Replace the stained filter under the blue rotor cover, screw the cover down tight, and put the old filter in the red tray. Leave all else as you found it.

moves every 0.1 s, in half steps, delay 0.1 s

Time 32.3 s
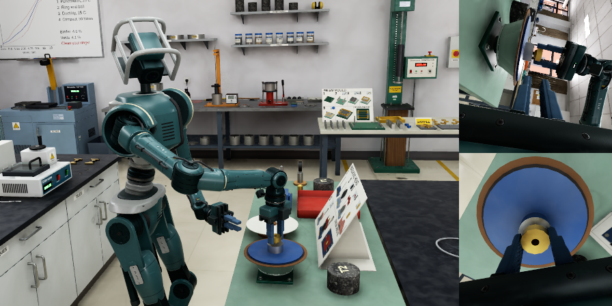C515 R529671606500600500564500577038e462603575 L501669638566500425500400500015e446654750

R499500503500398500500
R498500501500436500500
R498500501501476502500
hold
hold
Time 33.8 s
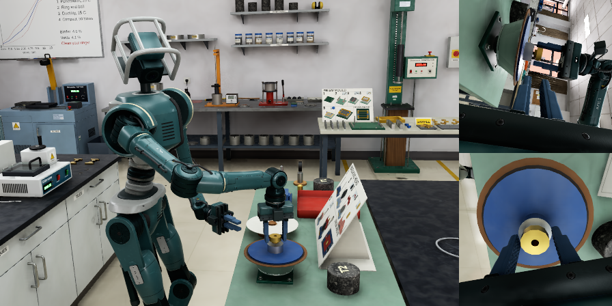C515 R529671606500600500600500502049e461607576 L501669638566500425500400500015e446654750

R502500499501610502500
R500500500501610502500
R500500500498612501500
R500500500498610501500
R500500500500610500500
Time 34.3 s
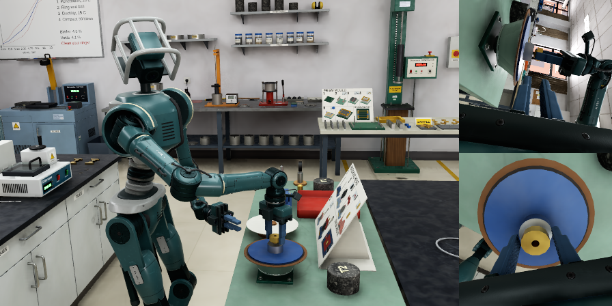C515 R529671606500600500554500416049e460610577 L501669638566500425500400500015e446654750

R500500500500610500500
R500500500500610500500
R500500500499610503500
R500500500501610502500
R500500500500610500500
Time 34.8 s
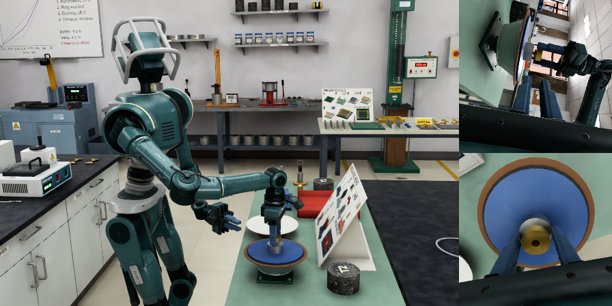C515 R529671606500600500456500410049e459613579 L501669638566500425500400500015e446654750

R500500500498610501500
R501500502498610501500
R500502500500610500500
R500500500500604500500
R500500500501566502500
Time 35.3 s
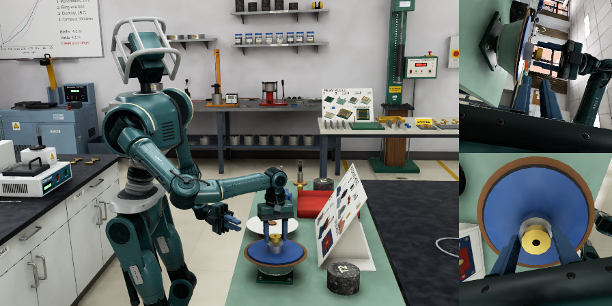C515 R529671606500600500400500490049e458617581 L501669638566500425500400500015e446654750

hold
hold
hold
R500500500499480498460
R500500500499458498460
